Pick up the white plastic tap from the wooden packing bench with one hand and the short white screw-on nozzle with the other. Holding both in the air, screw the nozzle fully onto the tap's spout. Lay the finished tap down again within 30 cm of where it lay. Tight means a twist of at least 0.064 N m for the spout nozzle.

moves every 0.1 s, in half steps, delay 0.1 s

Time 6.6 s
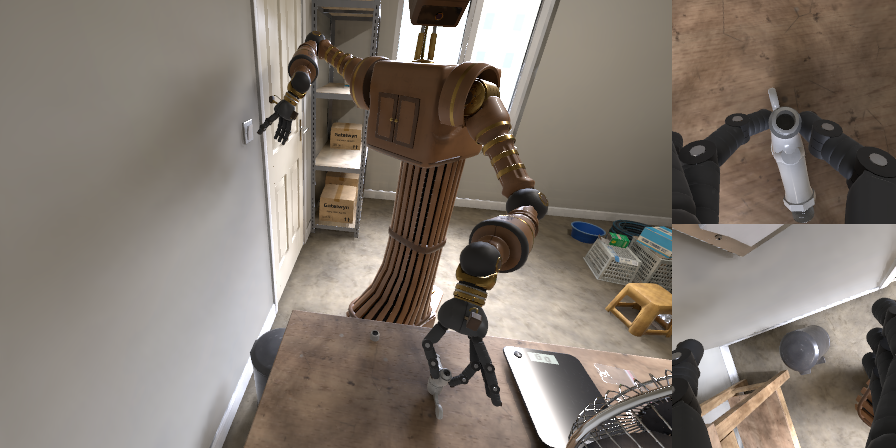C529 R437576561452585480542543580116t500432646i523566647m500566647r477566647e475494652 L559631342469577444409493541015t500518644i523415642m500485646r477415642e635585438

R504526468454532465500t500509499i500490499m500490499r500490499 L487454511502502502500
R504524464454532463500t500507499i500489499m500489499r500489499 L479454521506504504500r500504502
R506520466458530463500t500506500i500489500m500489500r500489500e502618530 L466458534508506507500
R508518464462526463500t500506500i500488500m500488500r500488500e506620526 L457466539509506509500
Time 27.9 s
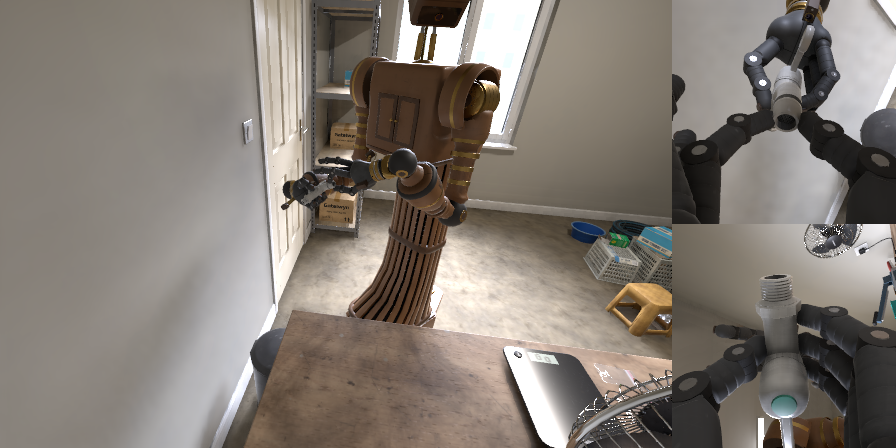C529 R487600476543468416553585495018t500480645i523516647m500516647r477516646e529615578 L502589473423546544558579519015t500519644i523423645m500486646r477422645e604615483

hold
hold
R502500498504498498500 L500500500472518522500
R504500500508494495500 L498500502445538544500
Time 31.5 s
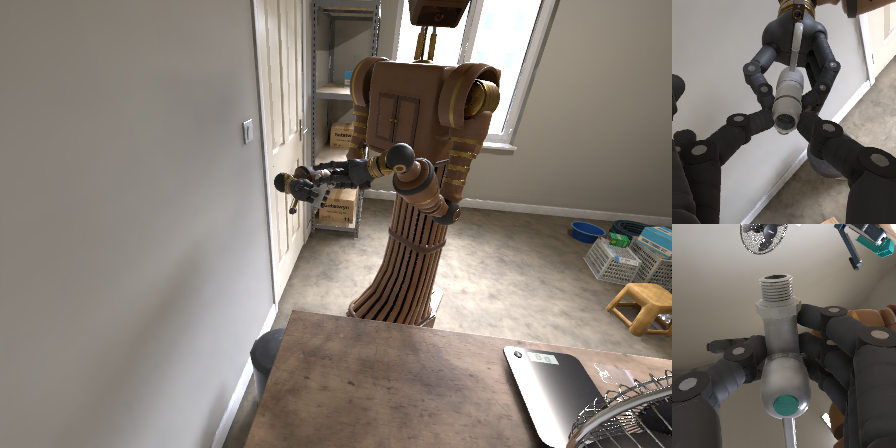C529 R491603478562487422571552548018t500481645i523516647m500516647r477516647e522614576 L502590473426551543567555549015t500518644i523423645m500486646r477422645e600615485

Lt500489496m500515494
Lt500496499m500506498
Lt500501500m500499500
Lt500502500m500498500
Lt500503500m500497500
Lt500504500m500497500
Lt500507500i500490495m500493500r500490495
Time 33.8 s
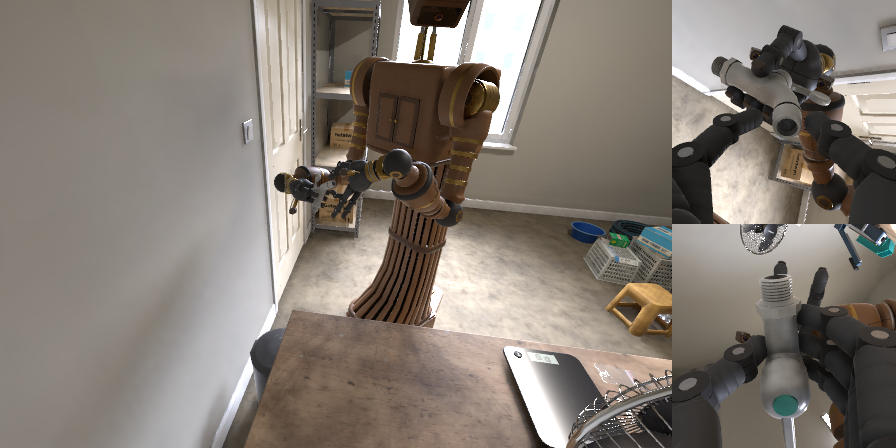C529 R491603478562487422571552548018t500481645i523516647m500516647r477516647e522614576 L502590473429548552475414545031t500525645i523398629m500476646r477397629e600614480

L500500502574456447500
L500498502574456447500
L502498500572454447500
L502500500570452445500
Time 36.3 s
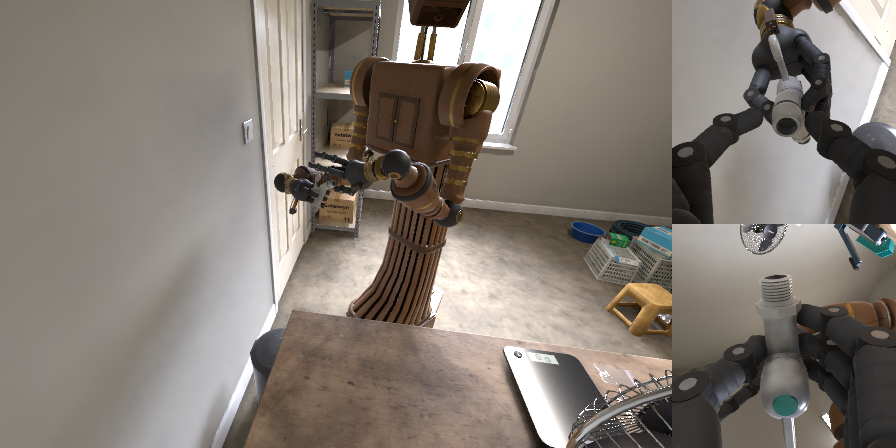C529 R491603478562487422571552548018t500481645i523516647m500516647r477516647e522614576 L502590474431547554564575517029t500524645i523398629m500477646r477397629e599614479

L500500500t500492498i500503503m500511497r500502501
Lt500499500i500499500m500504500r500500499
Lt500501500m500502501r500499499
Lt500495499i500501500m500505499r500499500
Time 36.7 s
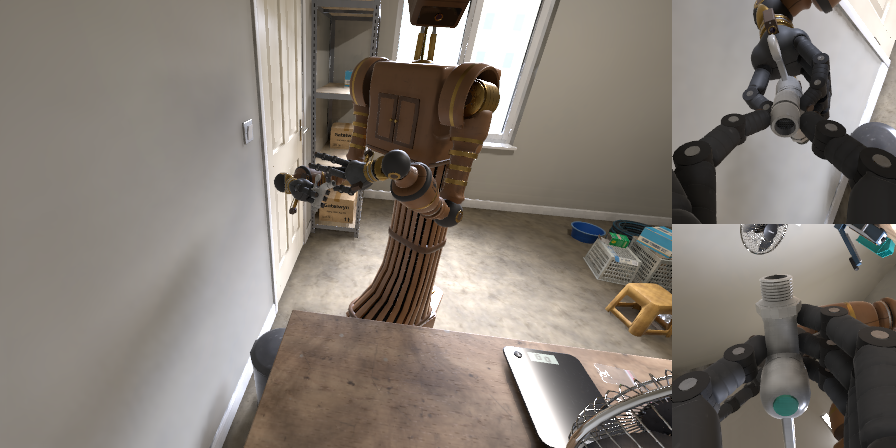C529 R491603478562487422571552548018t500481645i523516647m500516647r477516647e522614576 L502590474431547554564575517021t500521645i523398629m500482646r477398629e599614479

Lt500487495i500503503m500515493r500502502
Lt500480492i500506505m500525488r500506505
R502500500502498498500 L500498502483510513500i500506505r500509507
R502500500504496496500 L502498502456530535500t500481492i500507505m500525488r500507505
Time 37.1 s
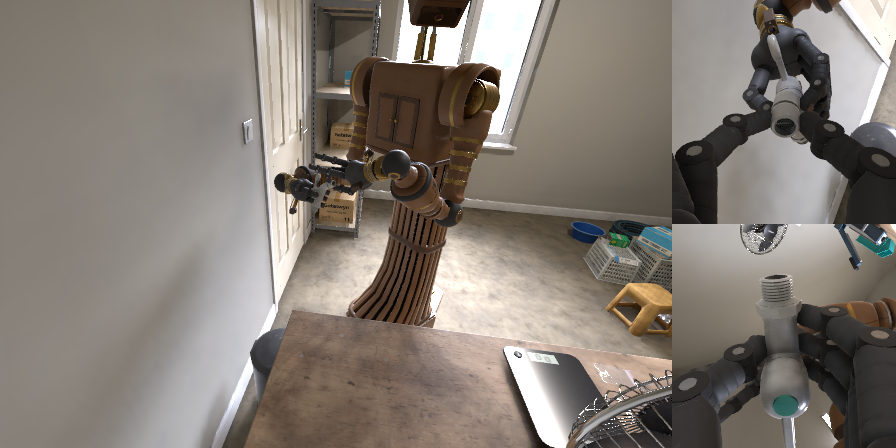C529 R491603478562487422571551548018t500480645i523516647m500516647r477516647e522614576 L502590474431547554562578512017t500519644i523404635m500484645r477406636e599614479

R502500502506496494500 L502498500437544550500t500482493i500506504r500504503
R502502502508496495500t500522490i500485494m500485494r500487495 L500500500428548553500i500505503r500501501
R502502502508494495500 L500500502428548555500i500506504
R502500502506494494500 L500498502428548555500i500507504r500499499
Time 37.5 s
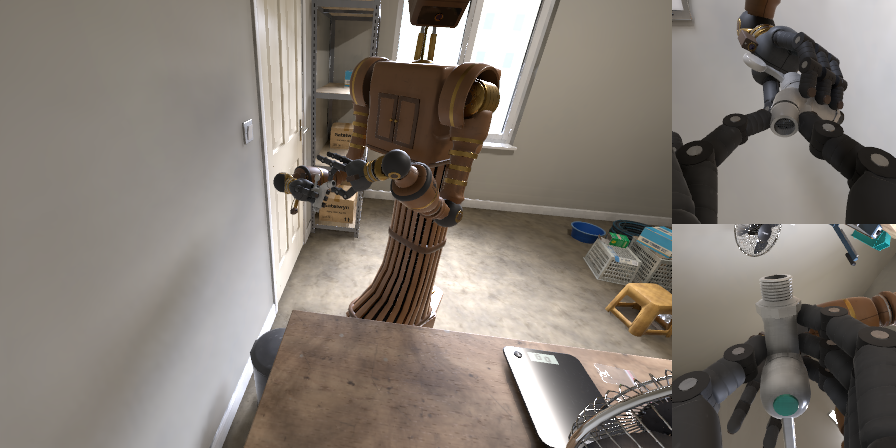C529 R491604478564489424571545553018t500480645i523516647m500516647r477516647e521614575 L502590474431547554522586453017t500519644i523411640m500484645r477411640e599614480

R502500502506494494500 L502500500428548555500
R502500502508496495500 L502500500428548555500
R502500502508496497500 L502500500428548555500i500503502r500503501
R504500502506494496500 L500500502428548553500i500503502r500504502
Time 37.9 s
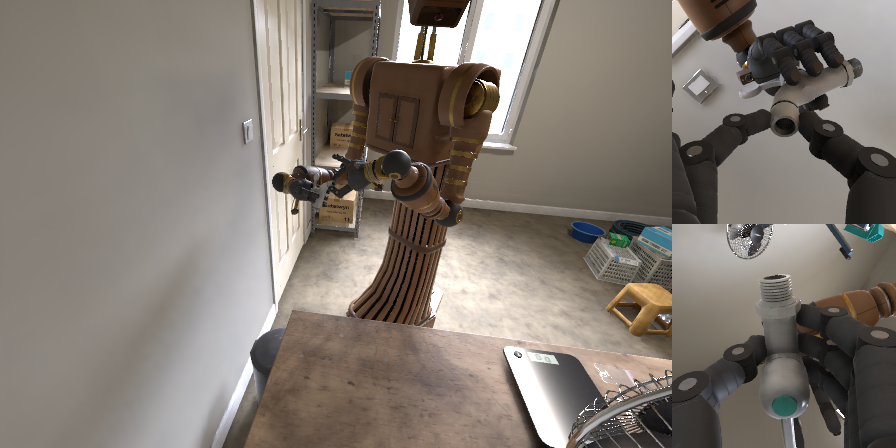C529 R492604478566490426571540558018t500480645i523516647m500516647r477516647e520613574 L502590474430547554468547418017t500518644i523417643m500484645r477412640e600614480

R502500502506494494500 L500500502428548553500i500503501r500505503
R502500502506494494500 L500500500428550555500i500501500r500506503
R502500502508494495500 L500500500428550555500
R504498500508496495500 L502500498428548555500i500502501
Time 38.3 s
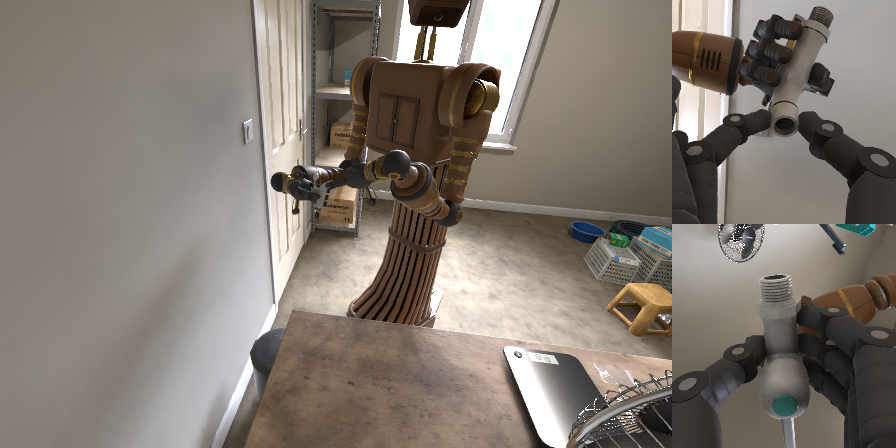C529 R492604479569491428570533563018t500480645i523516647m500516647r477516647e519613573 L502590474431547554432482429017t500518644i523419644m500484645r477419644e599614480

R504498502506496494500 L502500500428548555500r500503501
R502500502506494494500 L500500500428548555500
R500500502506494494500 L498500500428548555500
R502500502506494494500 L498500500428548555500
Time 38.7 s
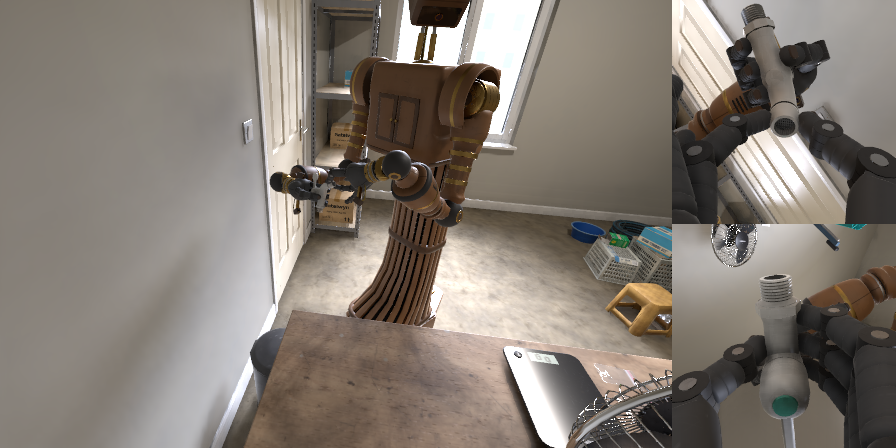C529 R492604479571492430569527567018t500480645i523516647m500516647r477516647e518613573 L502590474430547554435427481017t500518644i523421645m500484645r477422645e600614480

R504498502508494495500 L500500500428548555500
R504498502508494495500 L502500500428548553500
R504498502506496494500 L500498500428548553500
R502498502506496494500 L498498500428550555500
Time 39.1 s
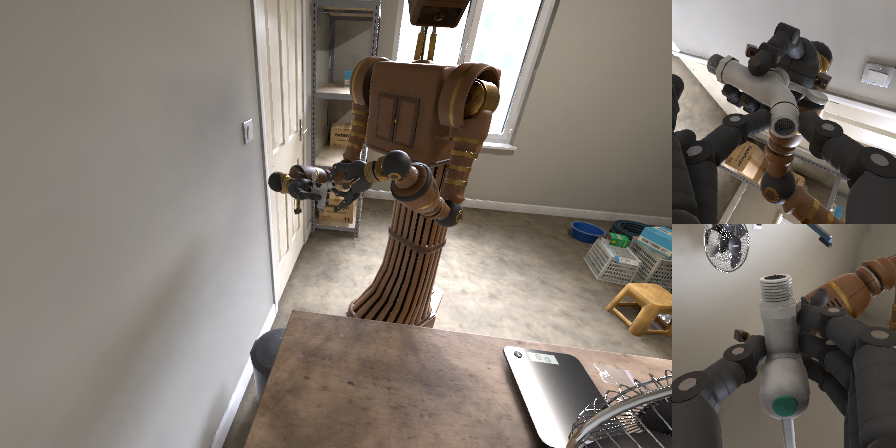C529 R493604479573492433567520571018t500480645i523516647m500516647r477516647e517612572 L502590474430548554474414543017t500518644i523421645m500484645r477422645e599614480

R502500504506494494500 L498500500428550555500
R502500502506494494500 L500500500428548555500
R502498502506494494500 L500500500428548555500
R502498502506494496500 L500498500428548555500
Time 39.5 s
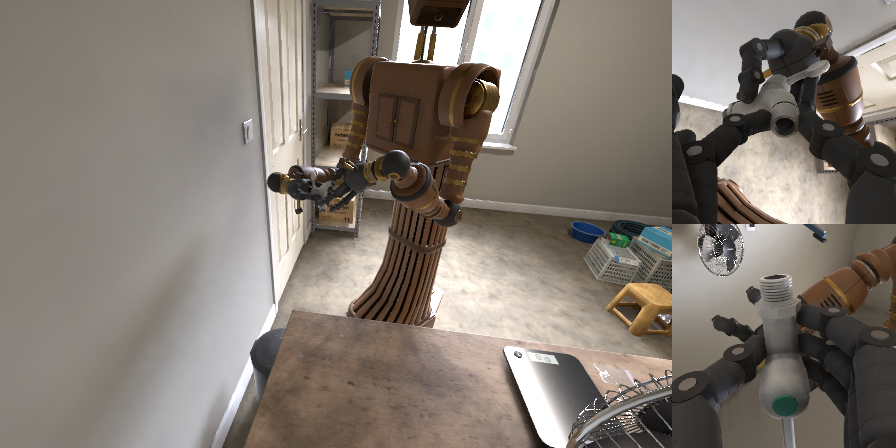C529 R493604480576492435565513575018t500480645i523516647m500516647r477516647e516612571 L502590474430547554529450581017t500519644i523422645m500484645r477422645e599614480

L500498500430548555500
L500500500430548553500
L500500500435544550500
L500498500443538544500
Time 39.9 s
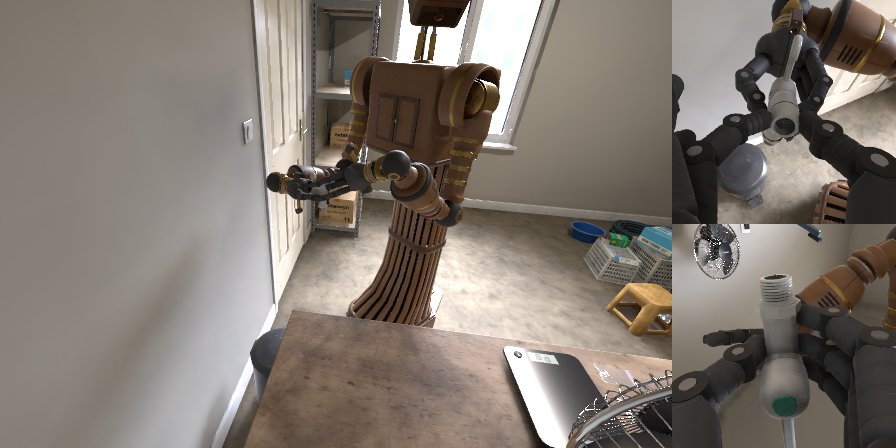C529 R493604480577493436564511576018t500480645i523516647m500516647r477516647e516611571 L501590474430547554566511574017t500519644i523422645m500484645r477422645e599614480

L500498500456530535500
L500498502466522526500
L500500502481514515500
hold
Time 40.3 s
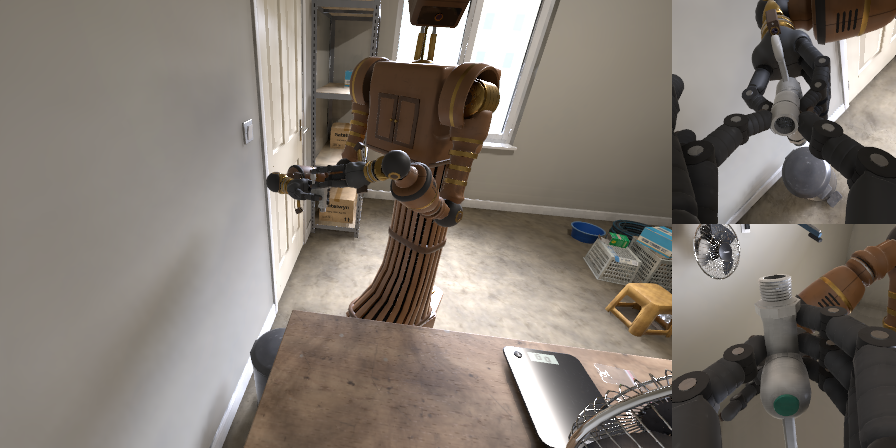C529 R493604480577493436564511576018t500480645i523516647m500516647r477516647e516611571 L502590474430547554572542555016t500518644i523422645m500485645r477422645e599614480

L498500500498500500500
hold
hold
R504498502506494494500 L500500500494504506500
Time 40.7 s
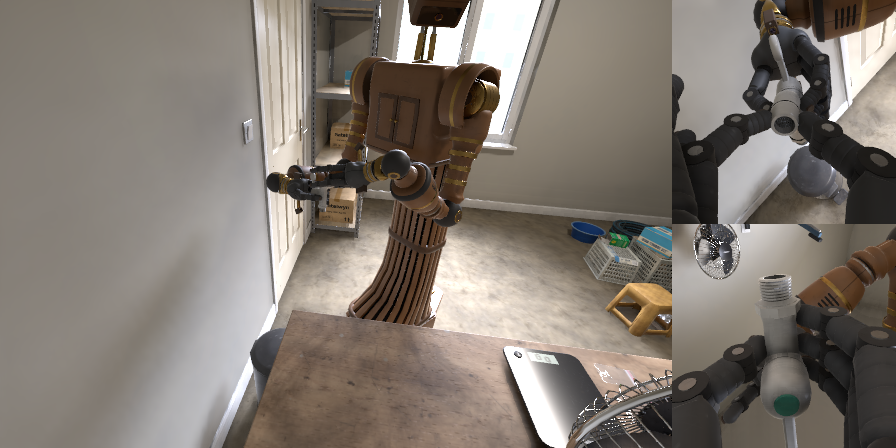C529 R493604480576493436564511576018t500480645i523516647m500516647r477516647e516611571 L501590474430548554572543555016t500518644i523422645m500485645r477422645e599614480

R506498504513490491500 L500500500487508509500
R504498502511494493500 L500500500491506507500
hold
hold
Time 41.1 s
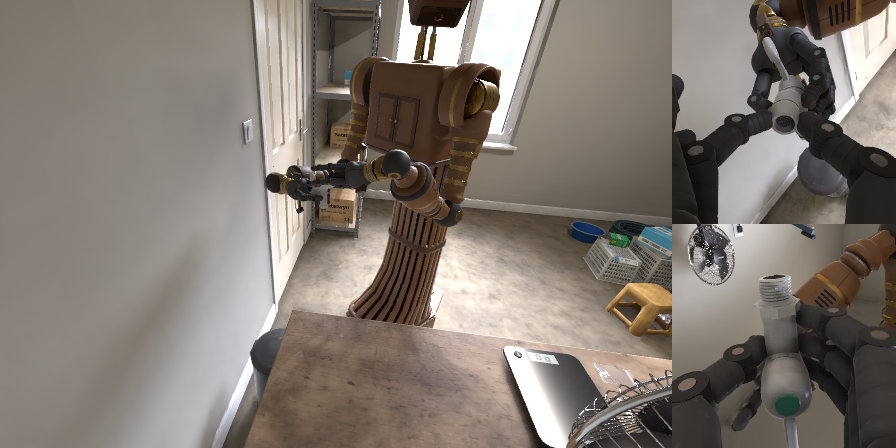C529 R493604481578493438562503578018t500480644i523516647m500516647r477516647e515611570 L502590474430547554572549550015t500518644i523422645m500485645r477422645e599614479

R502498500500498500500
hold
hold
Lt500487495m500518492
Lt500496499m500506498
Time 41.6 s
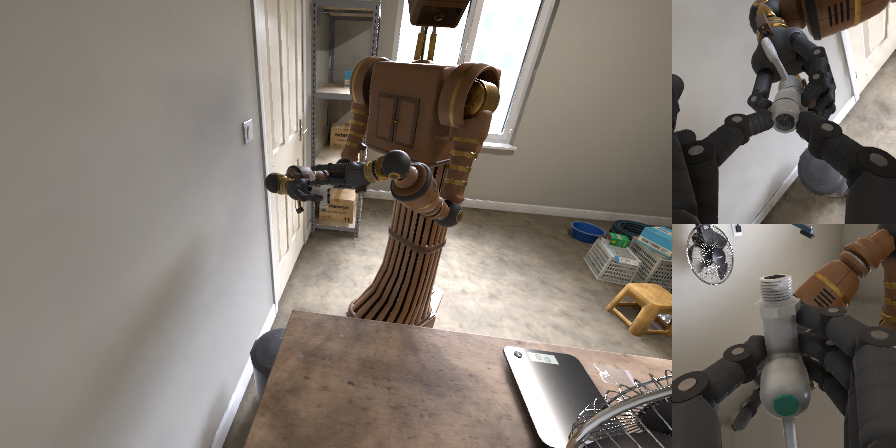C529 R493604481579492439561503579018t500480644i523516647m500516647r477516647e515611570 L502590474430547554572549550015t500518644i523422645m500485645r477422645e599614479

Lt500501500m500499500
L498500502500500500500t500502500m500498500
Lt500503500m500497500
Lt500504500m500497500
Lt500504500m500497500
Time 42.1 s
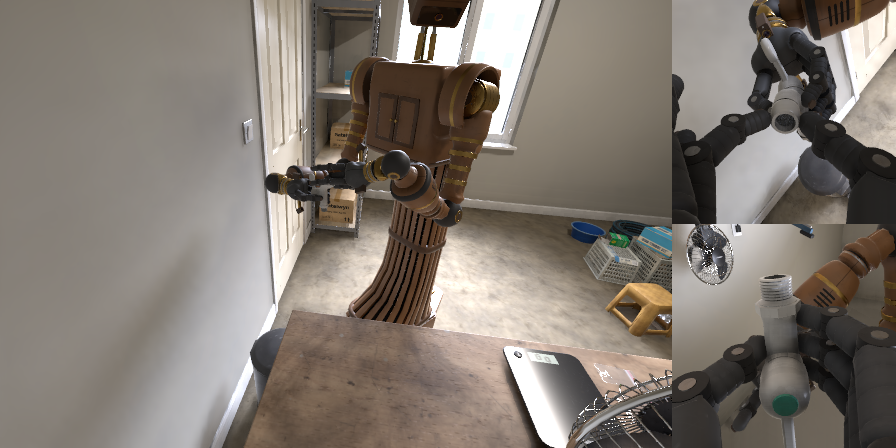C529 R494604481579492439561503579018t500480644i523516647m500516647r477516647e515611570 L501590474430547554572549549022t500521644i523422645m500482645r477422645e599614480

R502498500
hold
Li500492496m500498500r500492496
L502498500504498496500t500501500i500486492m500498501r500484491
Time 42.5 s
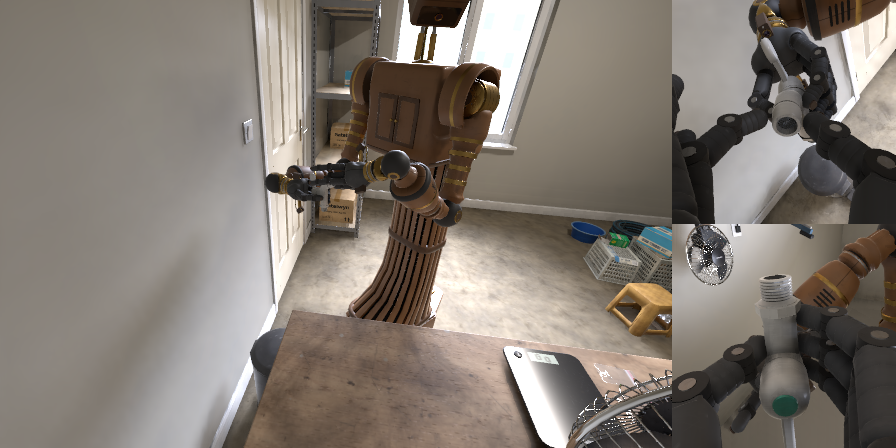C529 R494604481579493439561503579018t500480644i523516647m500516647r477516647e515611570 L501590474430547554572549549027t500524644i523420645m500480645r477421644e599614480

L502500500530480478500t500501500i500486492m500497501r500483490
L500500500555462458500i500487492r500485490
L500500500566454446500t500501500i500489492r500490492
L500500502570454445500r500493494
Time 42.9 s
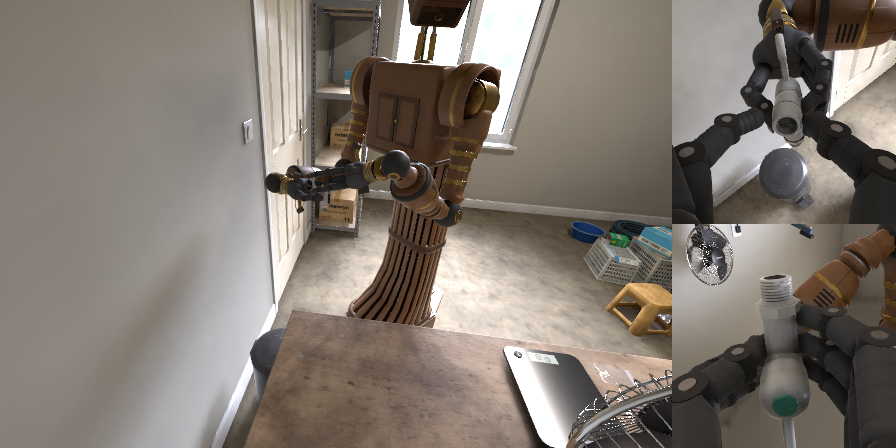C529 R494604481579493439561503579018t500480644i523516647m500516647r477516647e515611570 L501590474431548554565508576030t500525645i523403634m500477646r477402633e599614480

L500500502570452447500m500499500
L500498500570452447500i500496497
L502498500570452445500
L502500502568452444500
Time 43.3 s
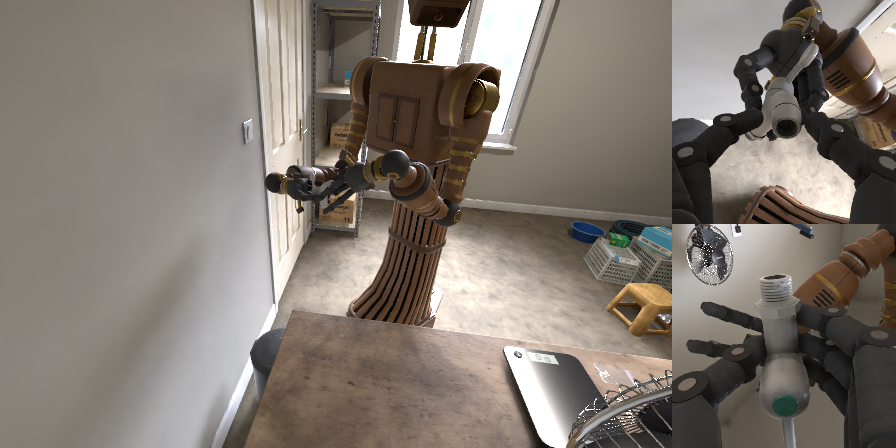C529 R494604481579493439561503579018t500480644i523516647m500516647r477516647e515611570 L501590474431548554525446580031t500525645i523399631m500476646r477398630e598614480

L500500502568452446500i500498498
L500498502568452446500
L500498502570452445500
L500498502564456448500i500497497
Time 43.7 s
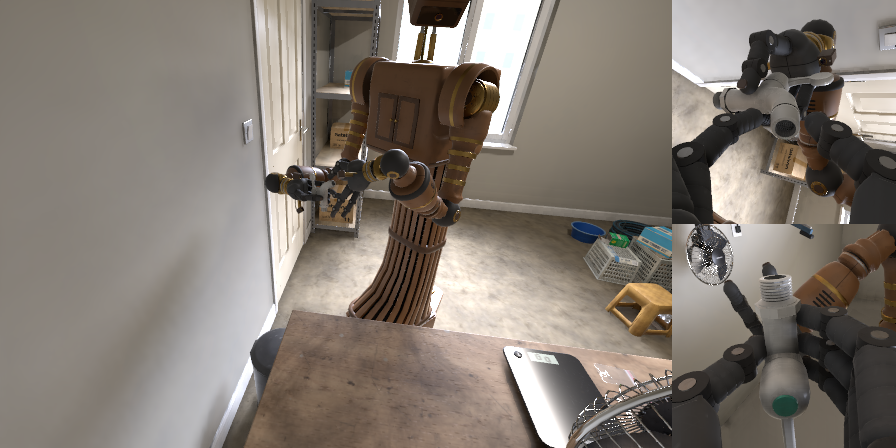C529 R494604481579493439561503579018t500480644i523516647m500516647r477516647e515611570 L501590474432549554471414541031t500525645i523400631m500476646r477398629e598614480

L502500500540472469500
hold
hold
hold
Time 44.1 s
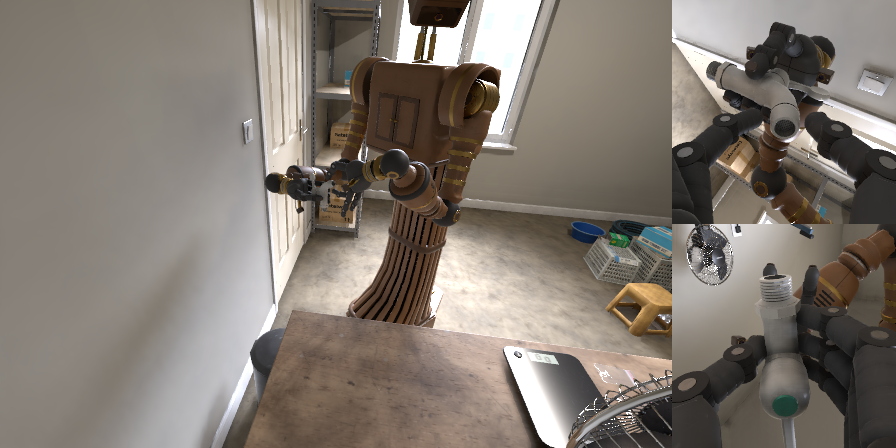C529 R494604481579493439561503579018t500480644i523516647m500516647r477516647e515611570 L502590474432549555455413521031t500525645i523400631m500476646r477398629e598614480

Lt500497500i500498498m500504500
Lt500496500
Lm500504500
Lt500496500m500504500
Lt500496500m500504500
Lt500496500m500504500
Lt500501500m500504500
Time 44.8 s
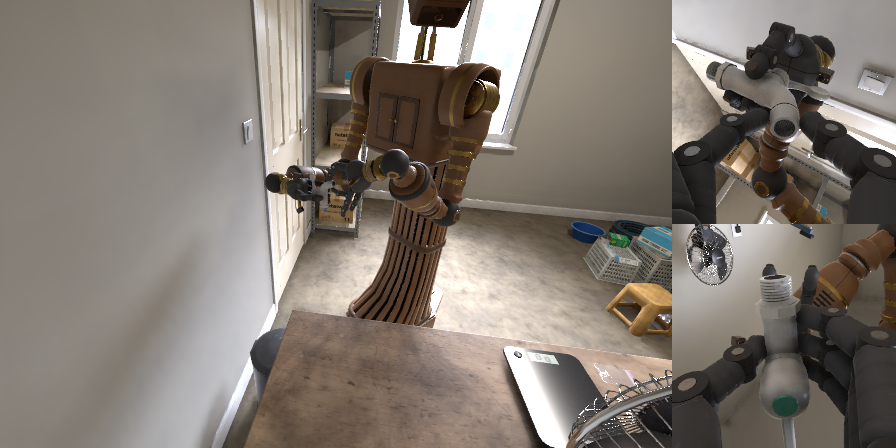C529 R494604481579493439561503579018t500480644i523516647m500516647r477516647e515611570 L502590474432549555455413522021t500520645i523400632m500482647r477398629e598614480

Lt500495498i500498498m500509497r500501501
Lt500487495i500501501m500519491r500504504
Lt500481492i500504503m500527486r500506505
Li500506505m500526487r500506505
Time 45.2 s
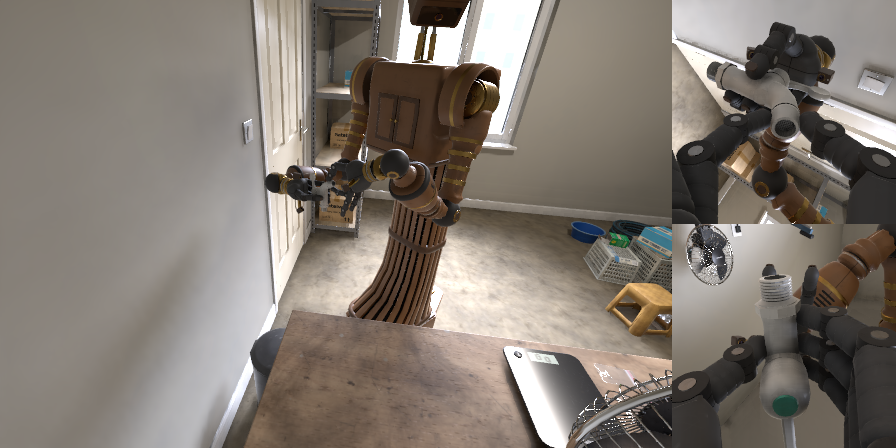C529 R494604481579493439561503579018t500480644i523516647m500516647r477516647e515611570 L501590474432549555455413522017t500519644i523402633m500484646r477401632e598614480

Lt500482493i500507505r500506505
Li500507505r500507505
hold
Li500505503r500506504
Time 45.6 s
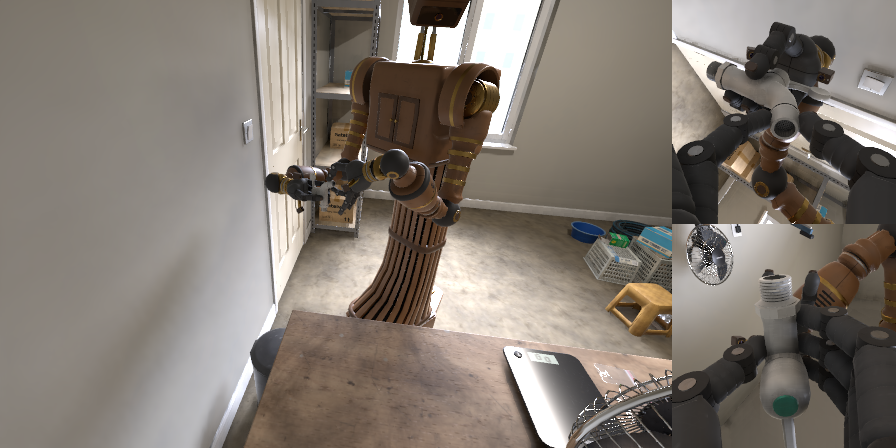C529 R494604481579493439561503579018t500480644i523516647m500516647r477516647e515611570 L501590474432549555455413522017t500519644i523410639m500484646r477409638e598614480

Lt500480492i500504503m500529486r500507504
L500498500494504504500t500479491i500504502m500531484r500507504
L500498500487508509500
L500500500485510511500i500501500m500532483r500505502
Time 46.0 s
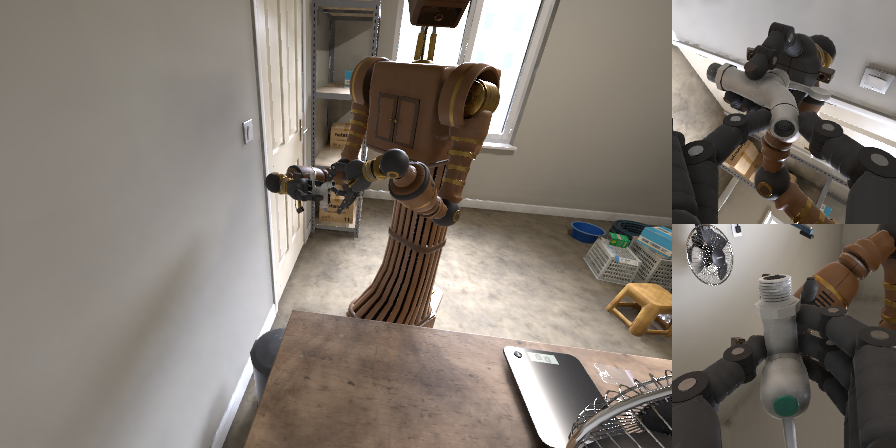C529 R494604481579493439561503579018t500480644i523516647m500516647r477516647e515611570 L501590474432549554459413527016t500518644i523415642m500484646r477416642e597614480

L500500500487510511500i500503501r500504502
L500498500491506507500i500504502r500504502
Li500505502r500504502
Li500505502
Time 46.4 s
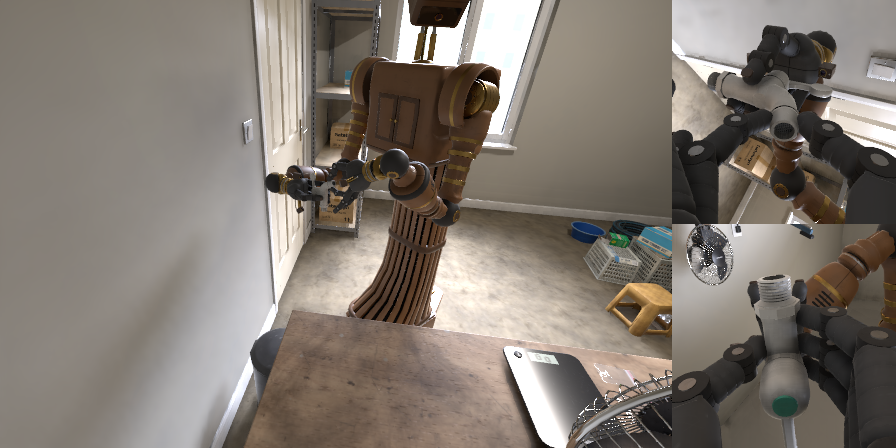C529 R494604481579493439561504579018t500480644i523516647m500516647r477516647e515611570 L501590474432549554465413534016t500518644i523419644m500484646r477421645e597614480

Lt500485494i500504502m500524489
L502500502500502500500t500491497i500504502m500515494r500503501
L502500502492506505500t500492497m500513495r500502500
L502498500485510513500i500501500r500501500
L502498500481514515500r500499500
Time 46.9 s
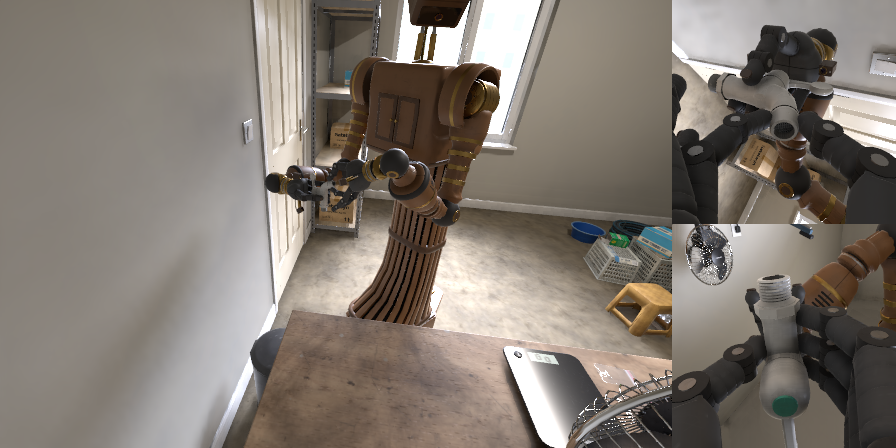C529 R494604481579493439561504579018t500480644i523516647m500516647r477517647e515611570 L501590474432549554470413540017t500519644i523424646m500484646r477424646e598614480

L502500500481514515500
L500500502481514515500t500489496m500516493r500499500
L500500502483512515500t500487495i500499500m500519492
L500500500489508509500t500485494m500522490
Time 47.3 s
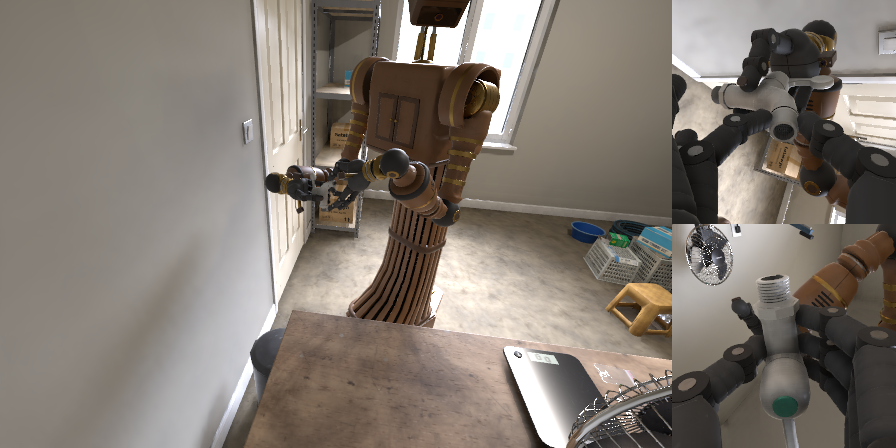C529 R494604481579493439561504579018t500480644i523515647m500516647r477517647e515611570 L501590474432549555484417554017t500519644i523423645m500484646r477423646e598614480

L502500500t500483493m500525488
Lt500481492m500528487
Lt500480491m500529485
Lt500485494m500522490
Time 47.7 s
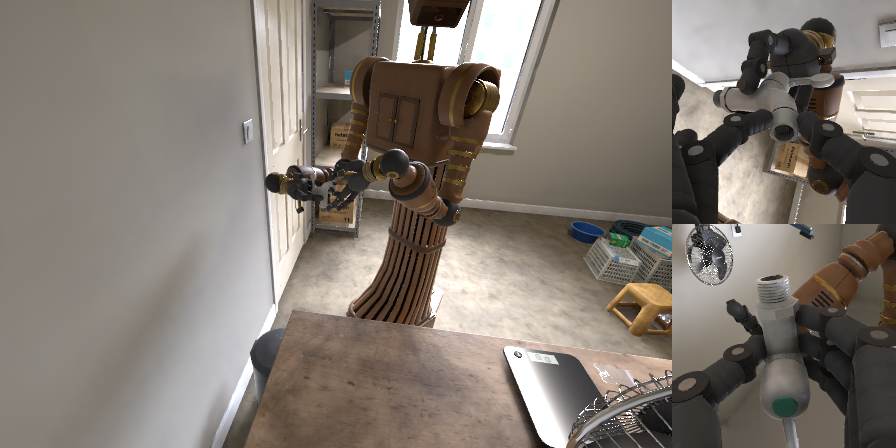C529 R494604481579493439561504579018t500480644i523515646m500516647r477517647e515611570 L501590474432549555486418555016t500518644i523422645m500484646r477423646e598614480

Lt500495498m500508497
Lt500502500m500498500
Lt500504500m500496500
Lt500504500m500496500
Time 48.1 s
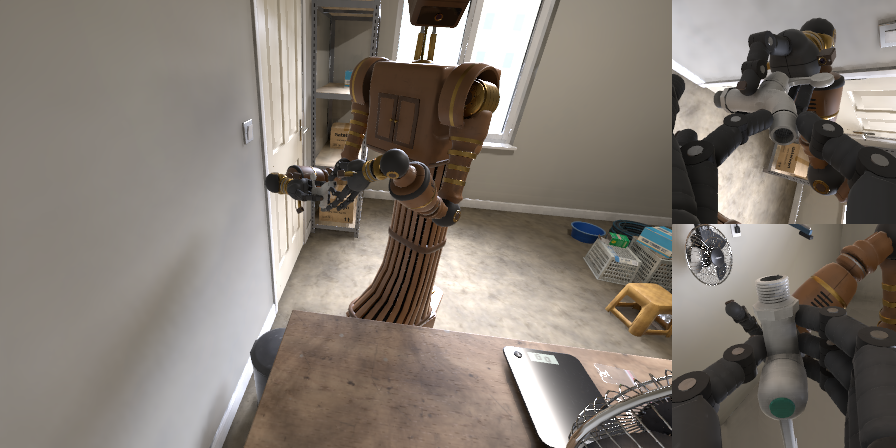C529 R494604481579493439561504579018t500480644i523515646m500516647r477517647e515611570 L501590474432549555486418556019t500520644i523422645m500483646r477423646e598614480

hold
hold
L500498502
Li500491495m500499500r500491495
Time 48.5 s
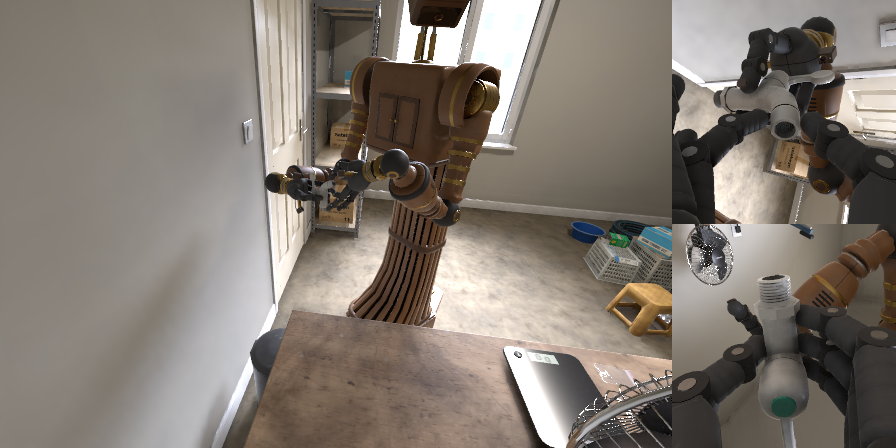C529 R494604481579493439561503579018t500480644i523515646m500516647r477516647e515611570 L502590474432549555486418556024t500522644i523422645m500480646r477423646e598614480

Lt500501501i500485491m500498501r500486492
Li500483490r500483490
Li500484490r500487491
Li500489492r500489492
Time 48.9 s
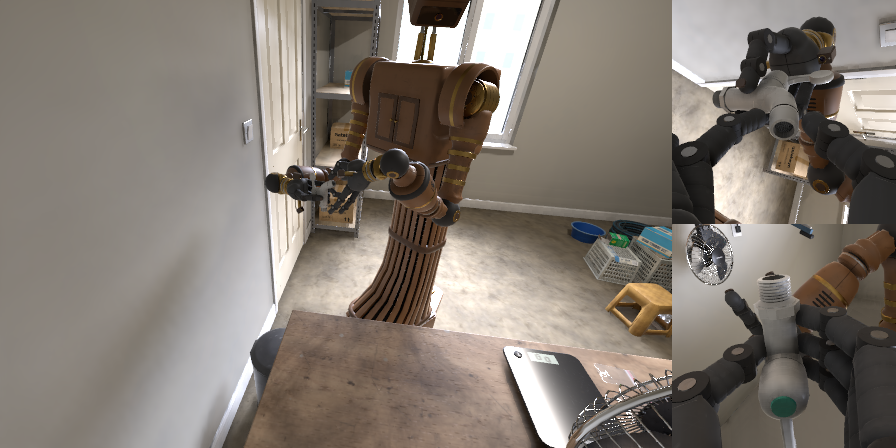C529 R494604481579493439561503579018t500480644i523515646m500516647r477516647e515611570 L502590474432549555486418556027t500523645i523405635m500479646r477407636e598614480

Lt500496500i500492494m500504500r500491493
Lt500495500m500505500
L502500500t500495500
Lt500495500m500505500
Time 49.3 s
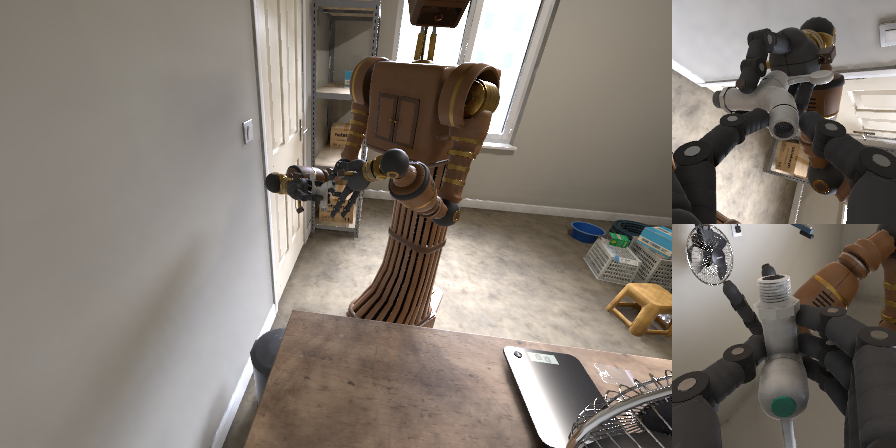C529 R494604481579493439561503579018t500480644i523515646m500516647r477516647e515611570 L502590474432549555486418556021t500520645i523398630m500482647r477398630e598614480

Lt500497499m500506498
Lt500491496i500503503m500515494r500504504
Lt500485493i500506505m500524489r500506505
Lt500483493m500525488r500506505
Li500506505r500506505
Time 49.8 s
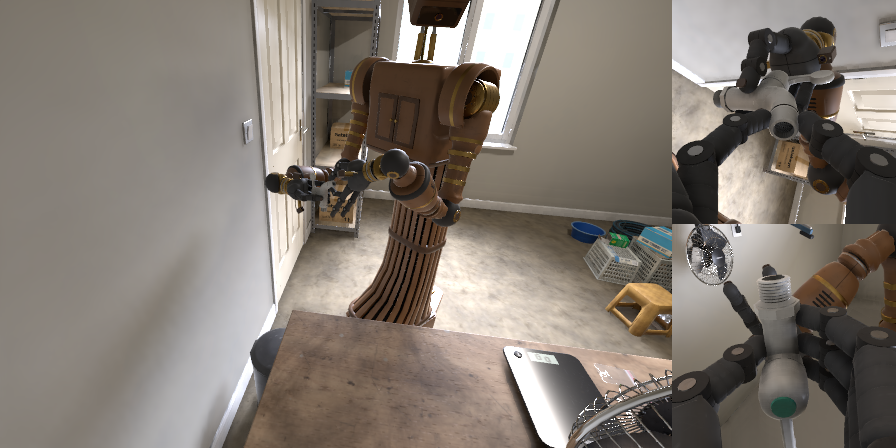C529 R494604481579493439561503579018t500480645i523515646m500516647r477516647e515611570 L502590474432549555486418556017t500518644i523402633m500484646r477403634e598614480

Li500506505r500506505
Li500506505r500507505
Li500506504
hold
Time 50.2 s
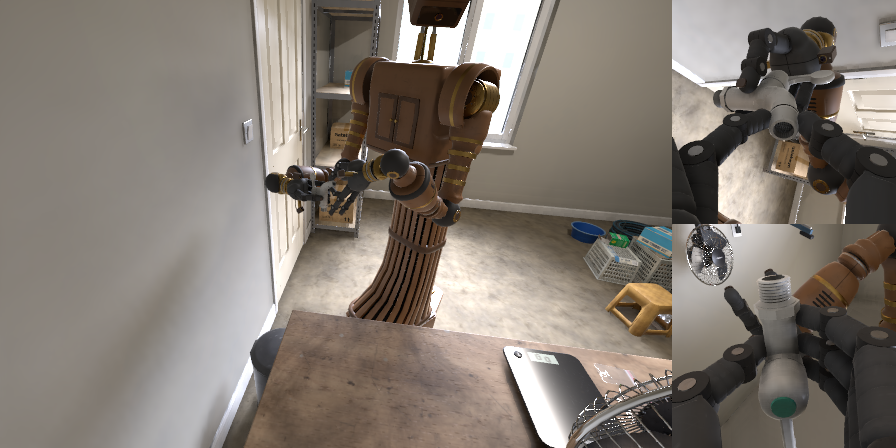C529 R494604481579493439561503579018t500480645i523515646m500516647r477516647e515611570 L502590474432549555486418556017t500518644i523410639m500484646r477411640e598614480

Rt500517494i500490497m500489496r500489497 Li500503502r500504502
Rt500506498i500497499m500496499r500496499 Li500504503r500504502
Rt500499500i500501500m500501500r500501500 Li500505503r500504502
Rt500498500i500502500m500502500r500502500 Li500502501r500505503
Rt500497500i500503500m500503500r500504500 Li500499499r500505502
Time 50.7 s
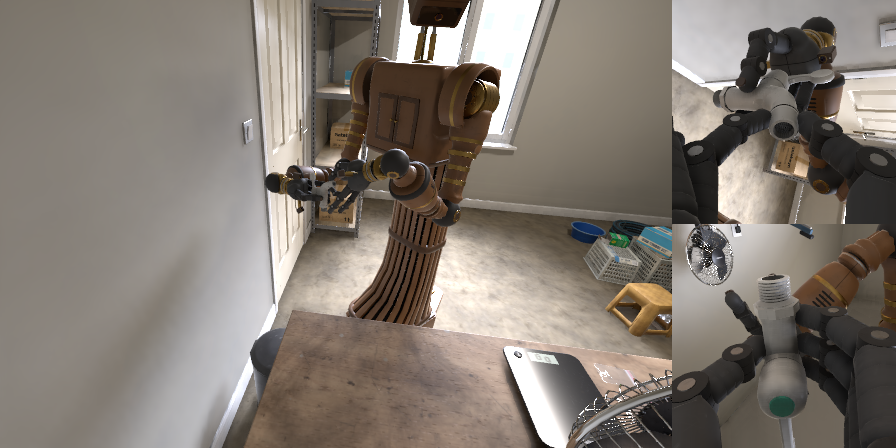C529 R494604481579493439561503579021t500478645i523517647m500517647r477518647e515611570 L502590474432549555486418556017t500518644i523414642m500484646r477415642e598614480

Rt500496500i500504500m500504500r500504500 Li500501500r500504502
Rt500488500i500513500m500513500r500513500
Rt500488500i500515500m500515500r500514500 Li500504502r500503501
Li500504502
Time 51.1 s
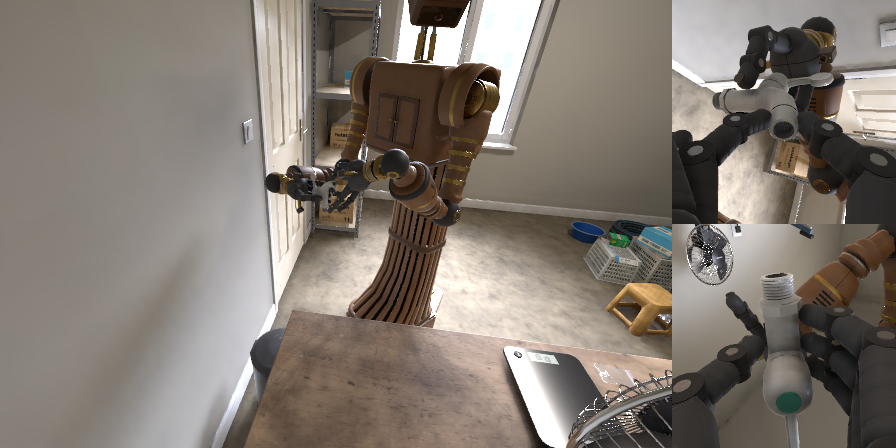C529 R494604481579493439561503579035t500472645i523524647m500525647r477526647e515611570 L502590474432549555486418556017t500518644i523416642m500484646r477419644e598614480

Rr500506499
hold
Li500503501
R500500502
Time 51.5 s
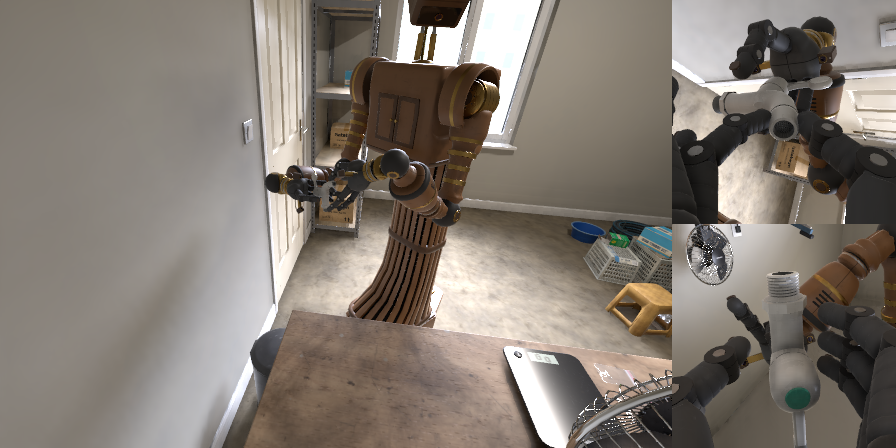C529 R494604481579493439561503579052t500465645i523534647m500534647r477534647e515611570 L502590474432549555486418556017t500518644i523419644m500484646r477422645e598614480

R489500507 L506498494
R479500517 L515498489i500502501
R470502524 L521498485
R466504528 L525498482498500500500
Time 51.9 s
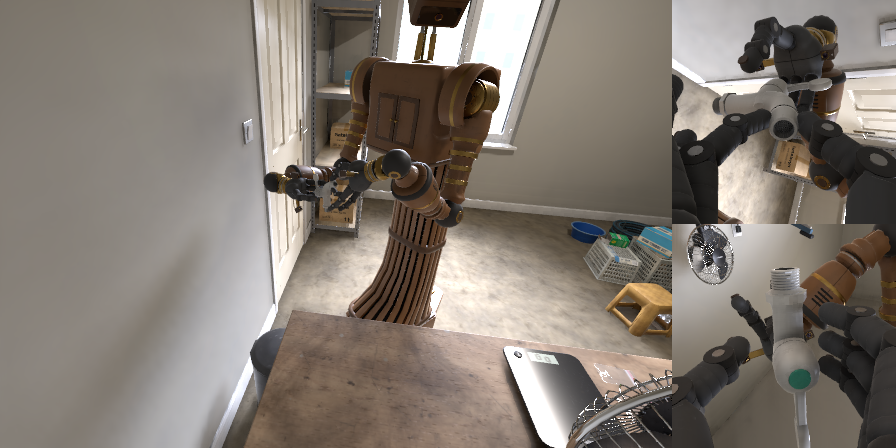C529 R491604483579493439561503579052t500464645i523534647m500534647r477534646e511611572 L504590473432549555486418556017t500518644i523422645m500484646r477422645e602613475

R464504530498502500500 L526502476494502500500
R462502532496504498500 L526508466486504499500
R464502532495508492500 L529520450474510498500
R466504532493512487500 L530528436462514497500
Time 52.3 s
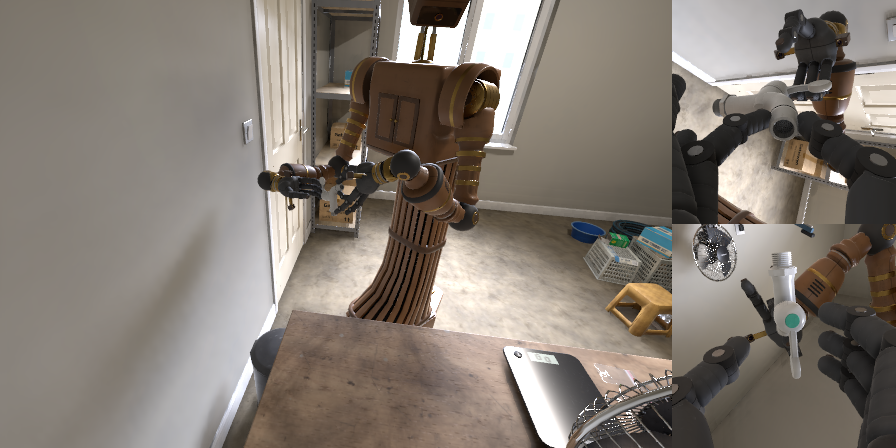C529 R482605490577491437563504578052t500464645i523534647m500534647r477534646e506610578 L509591466434554552487423563017t500518644i523423645m500484646r477422645e611610465

R468504532491516485500 L535530422456516495500
R472504530491516485500 L540528414452520493500
R478502525493514487500 L546526409451522491500
R485502517495510492500 L550522405451522487500
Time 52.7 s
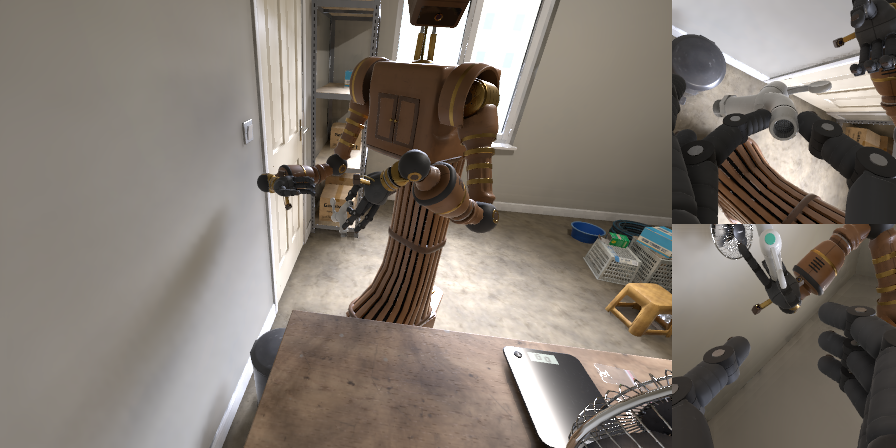C529 R475606496569479430571501570052t500464645i523534647m500534647r477534646e506611587 L517598448442572540495449586017t500518644i523423645m500484646r477422645e619602451

R493500510496506496500 L555518403455522485500
L557514402457522483500
L561510400459522479500
L563508398461522477500
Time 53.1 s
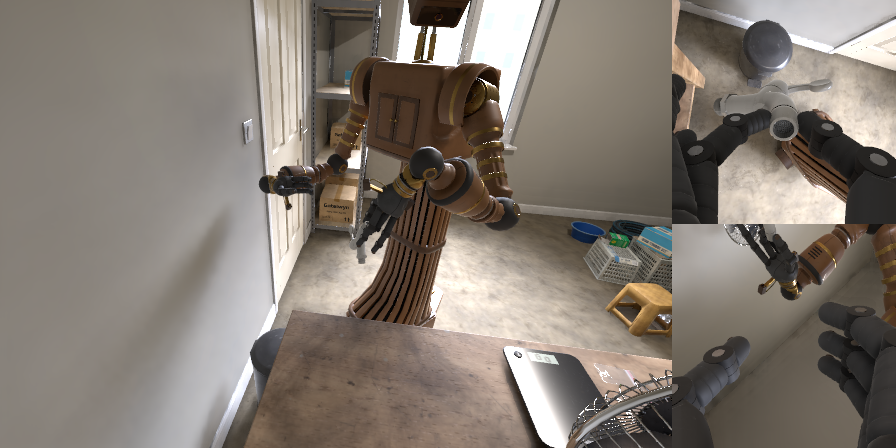C529 R474606498565476428574501567052t500464645i523534647m500534647r477534646e506612588 L530603426457588521507480598017t500518644i523423645m500484646r477422645e625592441

L565510400463522478500
L565512402467520478500
L567516402471516478500
L567520404474516476500
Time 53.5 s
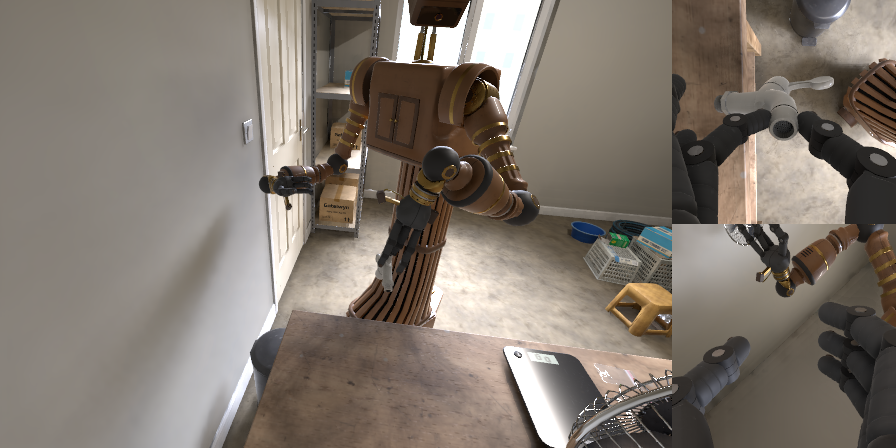C529 R474606498565476428574501567052t500464645i523534647m500534647r477534646e506612588 L544605404474597503521503598017t500518644i523423645m500484646r477422645e631584434

L566526406474516476500
L568532408476514476500
L568538414480514475500
L565542424482514477500
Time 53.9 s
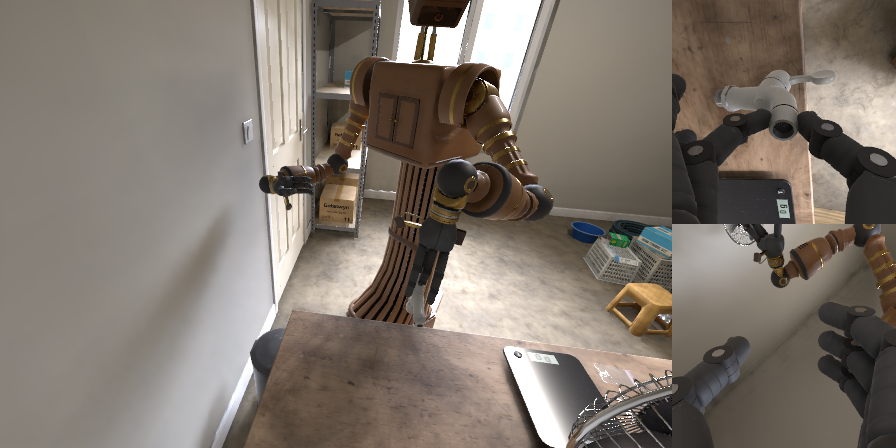C529 R474606498565476428574501567052t500464645i523534647m500534647r477534646e506612588 L559612382491599487534515593017t500518644i523423645m500484646r477422645e634581433

L552544443487510481500
L539544462491506487500
L519536483494504494500
L506526496
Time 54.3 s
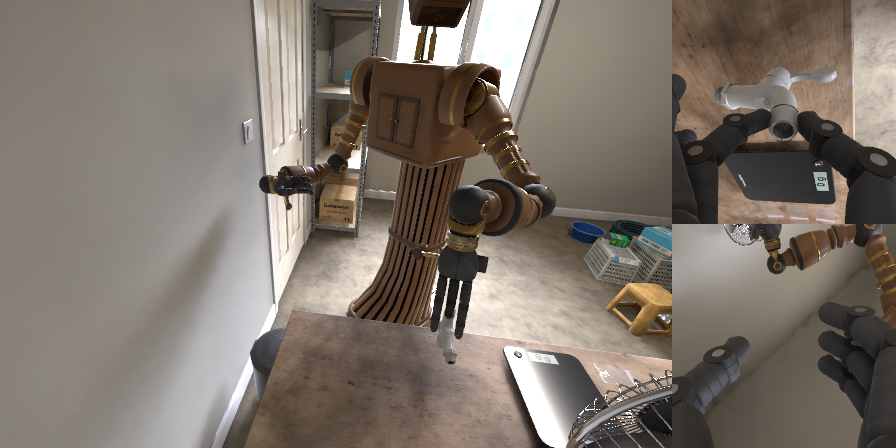C529 R474606498565476428574501567052t500464645i523534647m500534647r477534646e506612588 L570621371502598480543518589017t500518644i523423645m500484646r477422645e635582434

L500514502
hold
hold
hold
